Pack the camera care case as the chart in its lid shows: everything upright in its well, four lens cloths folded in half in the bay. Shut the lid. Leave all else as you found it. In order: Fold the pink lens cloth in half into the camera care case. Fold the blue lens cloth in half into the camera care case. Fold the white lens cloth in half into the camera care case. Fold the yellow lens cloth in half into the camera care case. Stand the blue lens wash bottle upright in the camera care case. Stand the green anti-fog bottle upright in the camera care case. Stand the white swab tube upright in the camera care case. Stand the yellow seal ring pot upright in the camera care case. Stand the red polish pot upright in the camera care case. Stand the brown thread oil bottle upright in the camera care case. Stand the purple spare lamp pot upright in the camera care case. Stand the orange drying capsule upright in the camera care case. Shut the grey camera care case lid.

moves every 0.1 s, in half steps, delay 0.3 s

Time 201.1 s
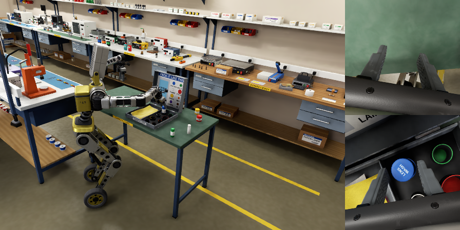C527 R491742764535588531567500426047e447693679 L386702820500600500555500416051e327680846

R490492463500504500500
R497496449500506500500
R502498437500508500500
R506498427500510500503e496496434
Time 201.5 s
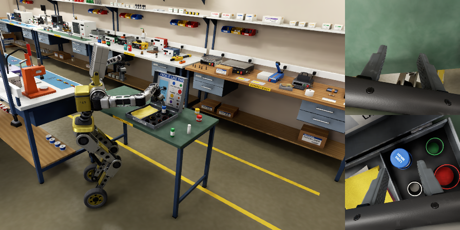C527 R487735759536588531566500425047e447689674 L386702820500600500555500416051e327680846

R509498419500512500500e492494429
R514498410500514500500e487498423
R517500402500516500500e482498422
R519498397500516500500
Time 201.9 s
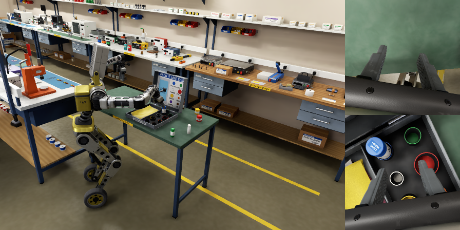C527 R488734744538588529561500421050e447689661 L386702820500600500555500416051e327680846

R520498394500516500500
R522498393499518498503
R524500393499518498500
R524500393500518500500
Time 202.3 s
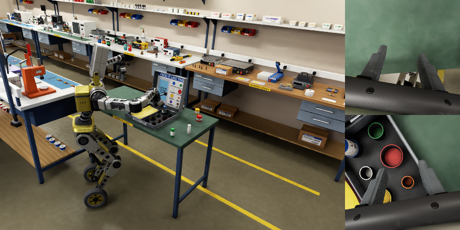C527 R492734723541588525551500414050e443689644 L386702820500600500555500416051e327680846

R525500394500518500500e462498440
R523500402500518500500
R523498406500516500500
R522498413500514500500
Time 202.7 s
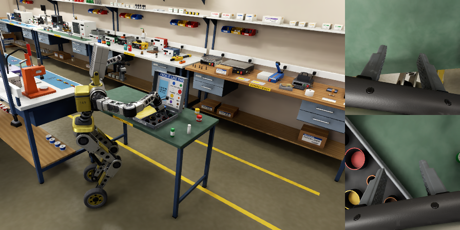C527 R497734699545587519539500408053e436690629 L386702820500600500555500416051e327680846

R519500421499514498500
R518500433499512498503
R516500442500510500500
R511500457500508500500
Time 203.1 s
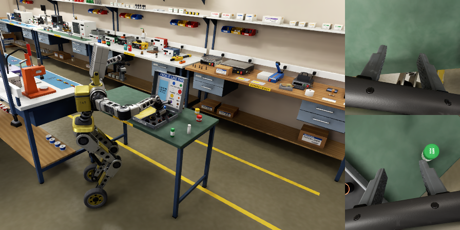C527 R501734681547587514529500404053e428691619 L386702820500600500555500416051e327680846

R507500473500506500500
R504500485
hold
hold
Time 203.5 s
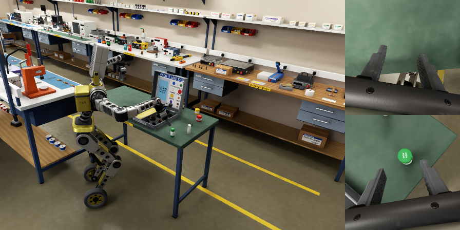C527 R504734668549587510521500402056e424692614 L386702820500600500555500416051e327680846

hold
R505510502
R511522504
R518538505
R525548506
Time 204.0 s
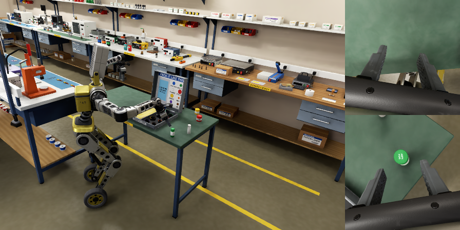C527 R505734667549587510521500402056e424692614 L386702820500600500555500416051e327680846

R527554507e518510516
R526554508e519508518
R520542506
R513528505
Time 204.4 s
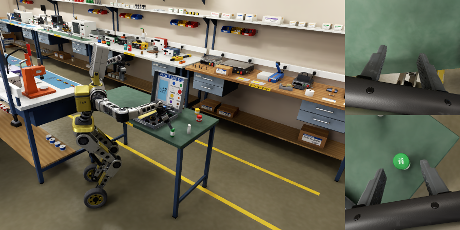C527 R508741668549587510521500402056e426694616 L386702820500600500555500416051e327680846

R507514501
hold
hold
R499500498499500498461
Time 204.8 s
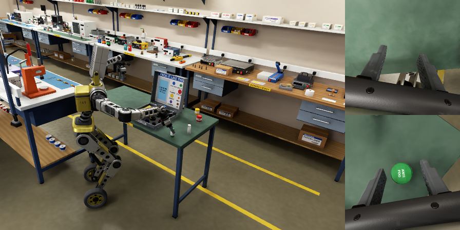C527 R513750669548587510520500402056e429696620 L386702820500600500555500416051e327680846

hold
R500500500
hold
hold
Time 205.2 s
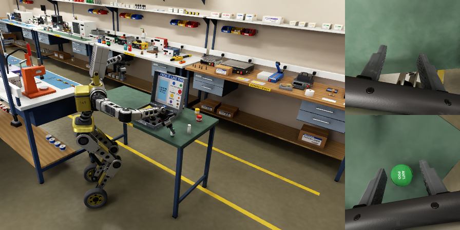C527 R513751669549587510521500402054e429696620 L386702820500600500555500416051e327680846

hold
R499488503
R499474503
R499462503
R499458503
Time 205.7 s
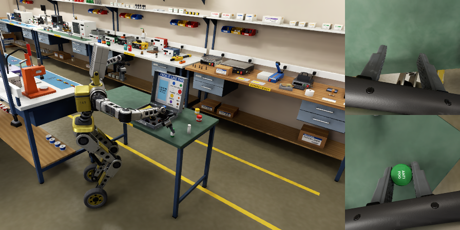C527 R513751669549587510521499402029e429696620 L386702820500600500555500416051e327680846

R500464504
R500474509
R500484520501498502500
R500490533501494502500
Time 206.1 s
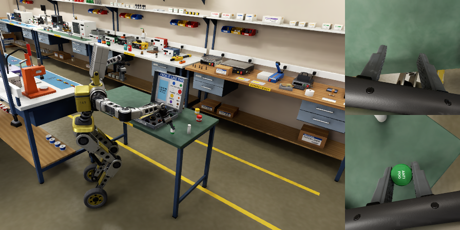C527 R513743670549586510520499402029e429694620 L386702820500600500555500416051e327680846

R498492549500490500500
R496492563499488498500
R494492575500486500500e525492535
R494494584500484500500e528490542
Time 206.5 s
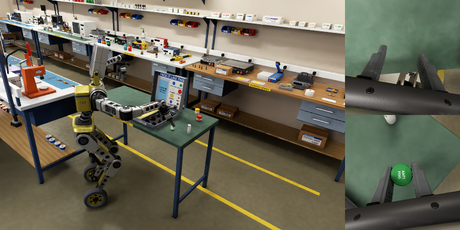C527 R513740674548587511523500403029e431693622 L386702820500600500555500416051e327680846

R496494592500482500500e528494547
R494496597500482500500e528494553
R493496602502482499500
R494494604502482499500
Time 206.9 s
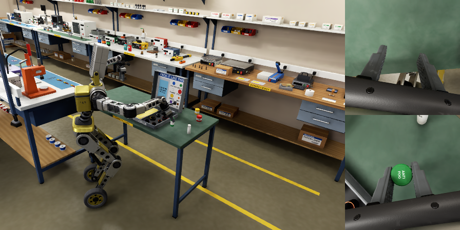C527 R512738692547587517534500406029e436692629 L386702820500600500555500416051e327680846

R494494604500480500500
R493498602500482500500
R494498597500484500500
R494498593500484500500e512494569
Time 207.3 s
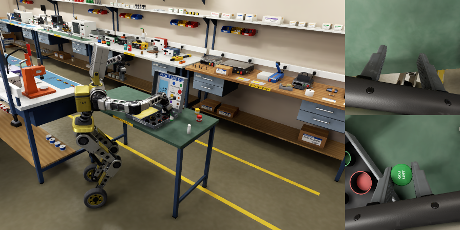C527 R511737715544587524547500412029e443691642 L386702820500600500555500416051e328680846

R494496584502488499500
R495496572501490497500
R496500559500492500500
R498502549500496500500
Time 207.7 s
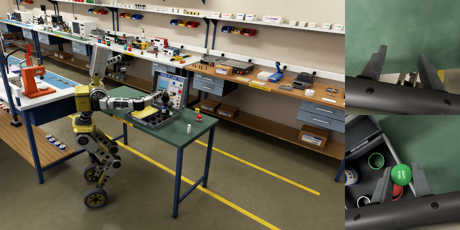C527 R509737736540587529558500418029e447691658 L386702820500600500555500416051e328680846

R498508538
R497514532
R500518524
R498516516
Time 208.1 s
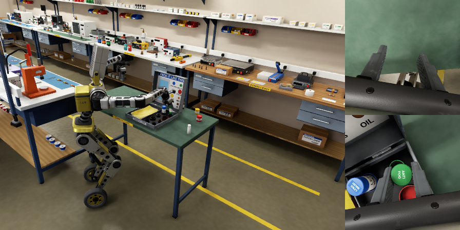C527 R509737748539587530561500421029e447691670 L386702820500600500555500416051e328680846

R499510507
hold
hold
hold
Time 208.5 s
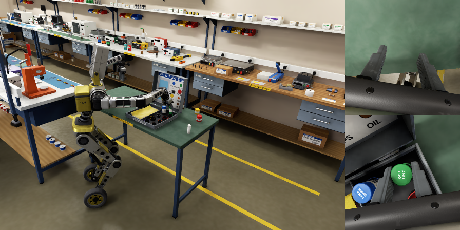C527 R508740753539587530561500421029e447693675 L386702820500600500555500416051e327680846

R500504500
R501510502
R501516502
R500518500
R500518500
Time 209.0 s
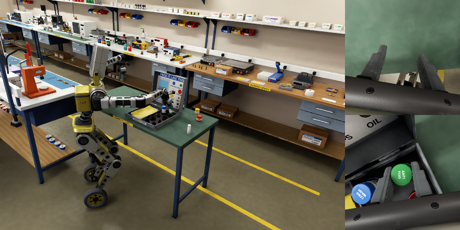C527 R508741753540587531561500421029e447694675 L386702820500600500555500416051e327680846

R500520500
R498520501
R500518500
R500514500
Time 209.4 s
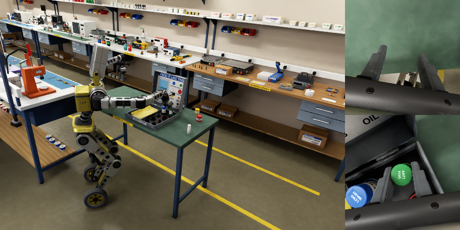C527 R508745753540587531561500421028e447696676 L386702820500600500555500416051e327680846

R500508500
R500504500
hold
hold
